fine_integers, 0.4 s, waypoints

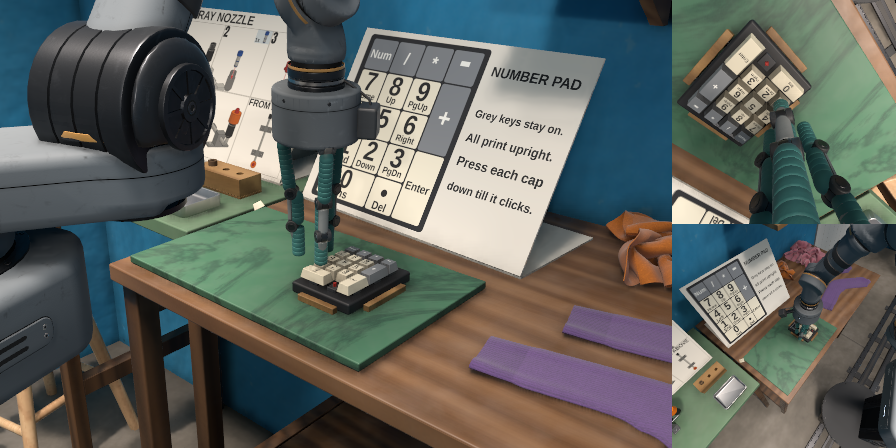R 486 -99 838, 3 3 -100, -97 26 -2, 27. Camera -237 -482 1197, 83 41 -37, 44 -90 1
48649,-9860,83796,-18928,24579,21,2667

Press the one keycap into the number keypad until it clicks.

49773,-8678,84807,-19825,24326,20,3166
